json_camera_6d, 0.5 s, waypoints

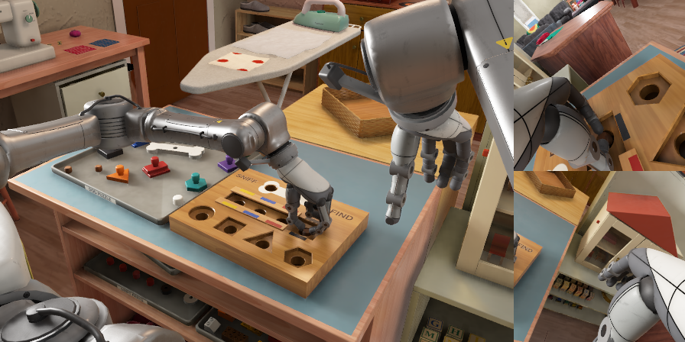R 200 28 594, -1 87 50, 71 -34 61, 104, tips 9 -10 133, 25 112 135, 7 113 135, -11 113 131. L 103 120 942, 4 88 48, -86 -22 46, 2, tips 17 -37 123, 19 -63 124, 7 -48 74, -11 -44 66. Camera 611, 1 -87 -50
{"right": {"position": [0.200, 0.028, 0.594], "rotation": [-0.701, -0.363, 0.613, 0.713, -0.344, 0.612], "gripper": 0.104, "thumb": [0.009, -0.010, 0.133], "index": [0.025, 0.112, 0.135], "middle": [0.007, 0.113, 0.135], "ring": [-0.011, 0.113, 0.131]}, "left": {"position": [0.103, 0.120, 0.942], "rotation": [-0.512, 0.425, -0.747, -0.858, -0.217, 0.465], "gripper": 0.002, "thumb": [0.017, -0.037, 0.123], "index": [0.019, -0.063, 0.124], "middle": [0.007, -0.048, 0.074], "ring": [-0.011, -0.044, 0.066]}}

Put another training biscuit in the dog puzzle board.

{"right": {"position": [0.201, 0.028, 0.594], "rotation": [-0.702, -0.362, 0.614, 0.712, -0.345, 0.611], "gripper": 0.104, "thumb": [0.009, -0.010, 0.133], "index": [0.025, 0.112, 0.135], "middle": [0.007, 0.113, 0.135], "ring": [-0.011, 0.113, 0.131]}, "left": {"position": [0.103, 0.103, 0.933], "rotation": [-0.512, 0.425, -0.747, -0.858, -0.218, 0.464], "gripper": 0.012, "thumb": [0.016, -0.029, 0.123], "index": [0.018, -0.071, 0.124], "middle": [0.007, -0.047, 0.079], "ring": [-0.011, -0.043, 0.070]}}
